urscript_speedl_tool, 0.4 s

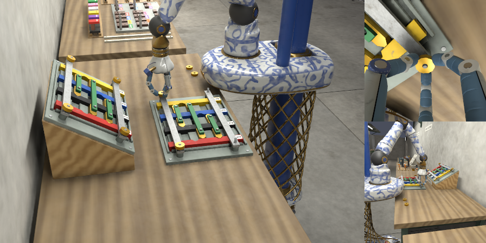R -75 729 1460, 1 100 -1, -52 2 85, 22, tips 0 -19 146, 16 10 146, -16 11 146. Base. Camera 784, 0 51 86, 100 0 0

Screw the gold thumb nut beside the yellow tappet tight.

speedl(in_tool([0.000, -0.001, 0.000, 0.01, -0.01, 1.17]), a=5)
rq_move(210)
set_thumb([0.000, -0.045, 0.018])
set_index([0.048, 0.032, 0.026])
set_middle([-0.043, 0.040, 0.027])
set_base([0.000, 0.000, 0.000])
